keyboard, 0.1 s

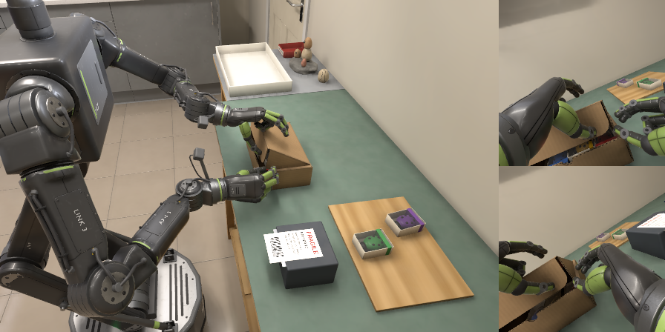R 46 594 693, 56 27 78, 83 -23 -51, 15, tips 17 32 124, 24 62 125, 6 62 125, -10 40 66, -21 39 60. L 59 542 759, 63 74 -24, -78 61 -13, 77, tips 16 0 124, 23 -92 125, 7 -92 125, -10 -40 66, -22 -39 60. Base. Camera 1516, 0 64 77, 100 0 0

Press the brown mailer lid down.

R> z2 L> a2 f3 s1 x3 thumb 0 -1 0
